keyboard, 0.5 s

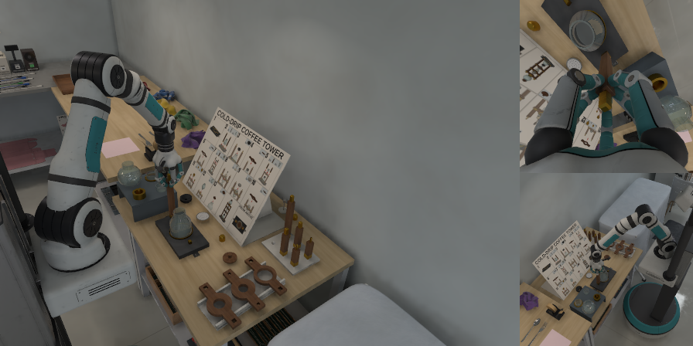R -311 793 1142, 0 100 -1, -57 1 82, 16, tips 0 -18 145, 16 -5 145, 8 13 144, -8 13 145, -15 -5 145. Base. Camera 1012, 3 54 84, 100 -6 0

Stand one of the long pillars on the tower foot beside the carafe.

> a1 f18 w1 x1
